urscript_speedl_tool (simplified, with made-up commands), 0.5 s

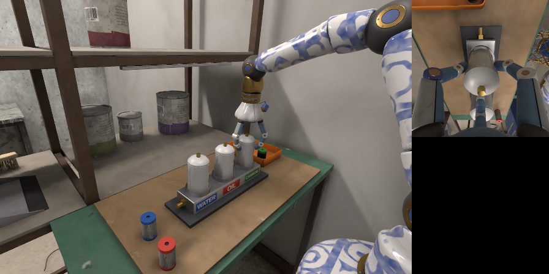R 146 309 690, -1 100 0, 22 0 -98, 52, tips 0 -33 146, 31 18 146, -29 17 146. Base. Camera 460, 1 38 92, 100 -3 0

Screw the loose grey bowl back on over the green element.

speedl(in_tool([0.002, -0.001, 0.002, 0.00, 0.01, 2.04]), a=5)
rq_move(187)
set_thumb([0.000, 0.000, 0.000])
set_index([0.000, 0.000, 0.000])
set_middle([0.000, 0.000, 0.000])
set_base([0.000, 0.000, 0.000])
